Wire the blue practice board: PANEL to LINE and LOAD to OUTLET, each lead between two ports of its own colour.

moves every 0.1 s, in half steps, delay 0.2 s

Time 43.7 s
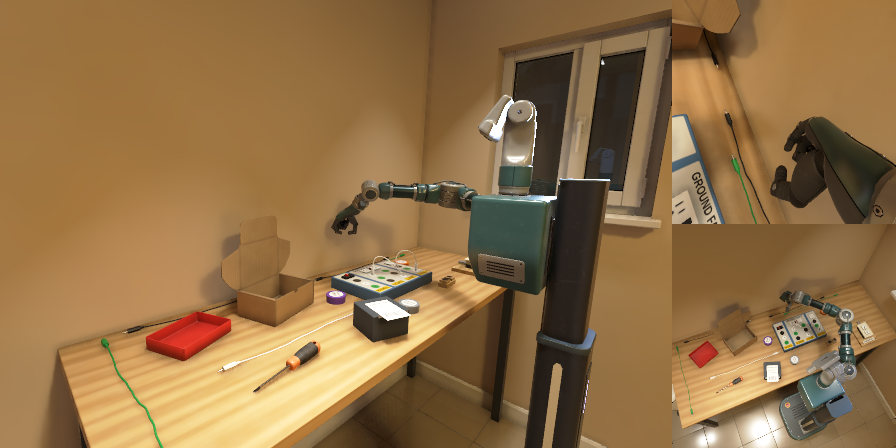C509 R515563593507597524403501524012t517527607i518566608m506543574r490540566l479539559e619518571

hold
hold
hold
hold
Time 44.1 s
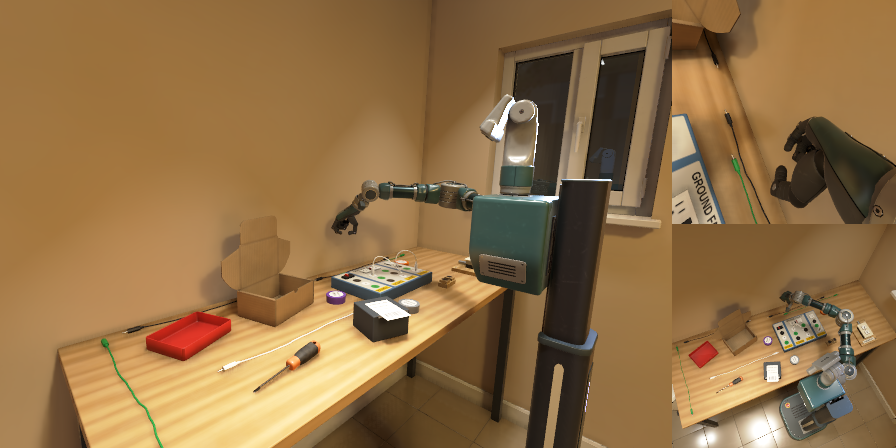C509 R515564593507597524403501524012t517527607i518566608m506543574r490540566l479539559e619518571

hold
R501500498493506502500
R502502501485510504500
R504508505477516508500
R504514508473520510500
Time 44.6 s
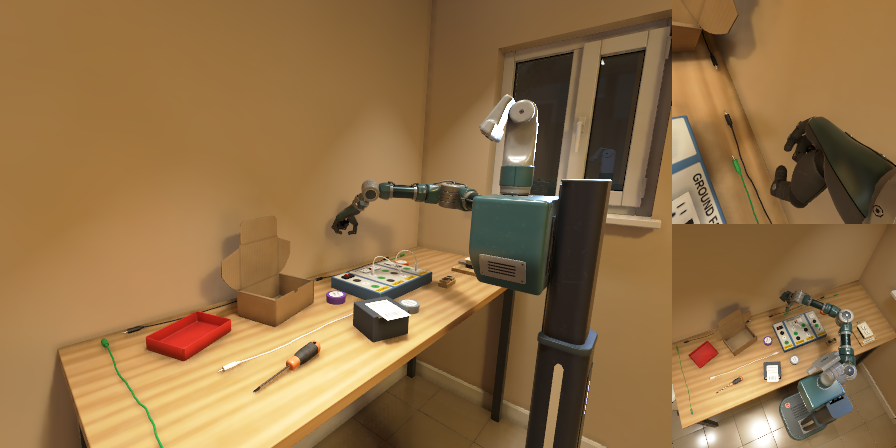C509 R515564593507598521404501527012t517527607i518566608m506543574r490540566l479539559e619518571

R504522511470522513500
R506530512470522513500
R508542516469520514500
R508550516471520516500
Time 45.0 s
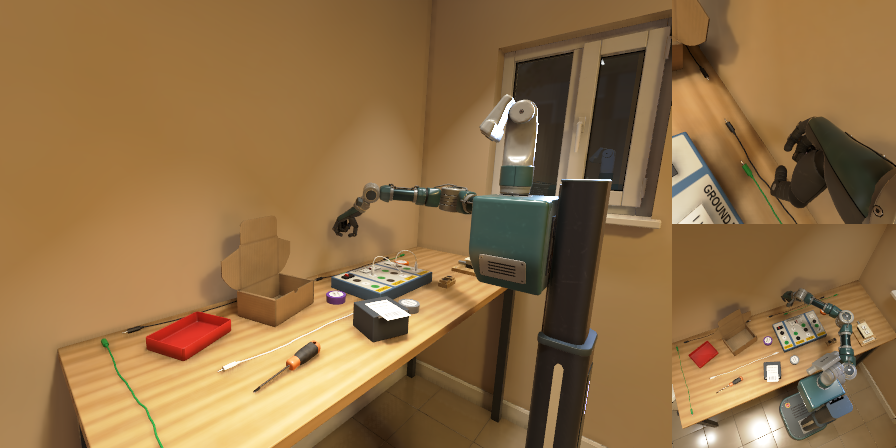C509 R515568594501600502408500539012t517527607i518566608m506543574r490540566l479539559e620522572

R511558516471522516500
R511558516472522517500
R514558515474522518500e525540504
R515554516476522519500
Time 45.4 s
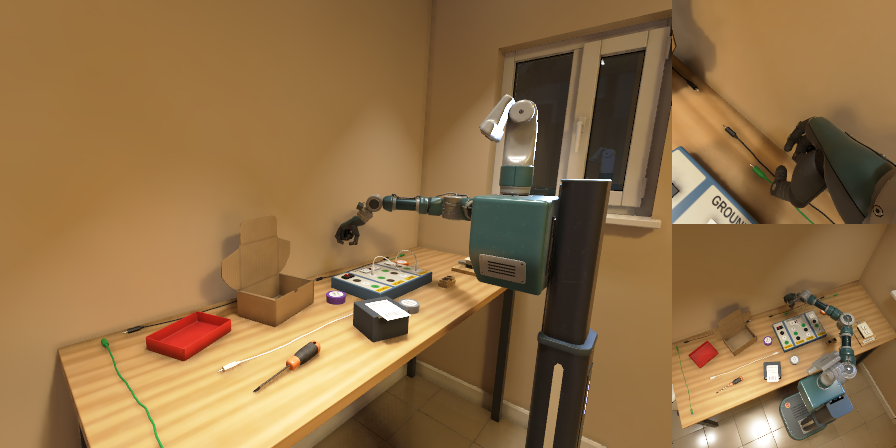C509 R517578597490598481415501552012t517527607i518566608m506543574r490540566l479539559e623530573

R520548517474522521500
R520544517476520522500
R522544517480518520500
R524548515484514515500
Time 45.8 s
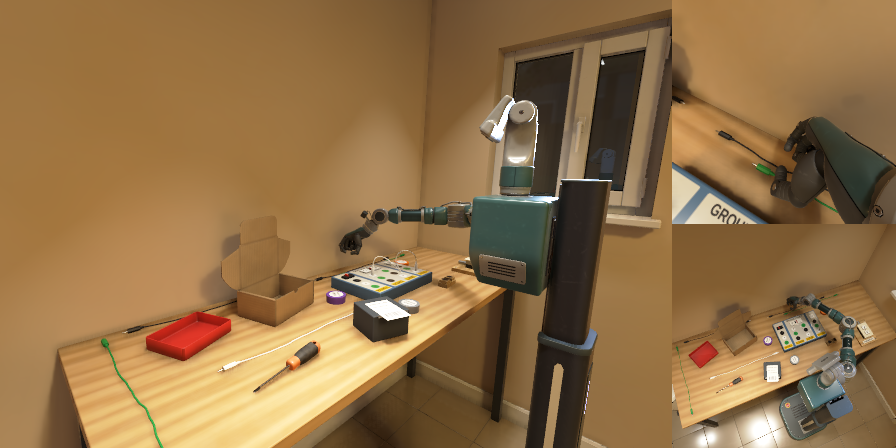C509 R519588601473590466424501564012t517527607i518566608m506543574r490540566l479539559e629538574

R518550509491508508500
R509548504
R502530497
hold
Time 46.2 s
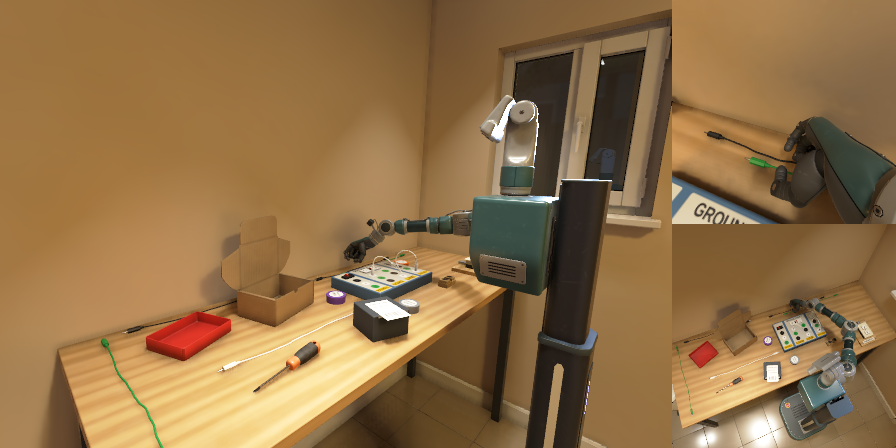C509 R523598604462584461429501571012t517527607i518566608m506543574r490540566l479539559e635546573

R501498496
hold
hold
R485506484
R470516470500498500500
